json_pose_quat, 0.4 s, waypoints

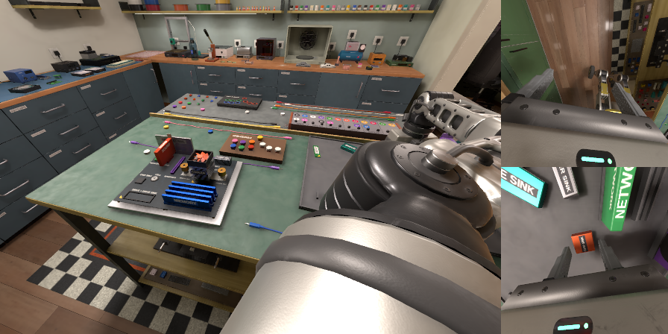R -31 -745 47, 0 0 -100, -87 -50 0, 51. L 380 384 317, 0 0 -100, 0 -100 0, 110. Base. Head -55 40. Camera 89 -69 440, 44 -63 -64, -82 -57 0
{"right": {"position": [-0.031, -0.745, 0.047], "rotation": [0.001, 0.866, -0.500, 0.000], "gripper": 0.051}, "left": {"position": [0.380, 0.384, 0.317], "rotation": [0.000, 1.000, 0.001, 0.000], "gripper": 0.110}, "base": [0.000, 0.000, 0.000], "head": [-0.959, 0.697]}

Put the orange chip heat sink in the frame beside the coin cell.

{"right": {"position": [-0.028, -0.746, 0.028], "rotation": [0.001, 0.862, -0.507, 0.000]}}
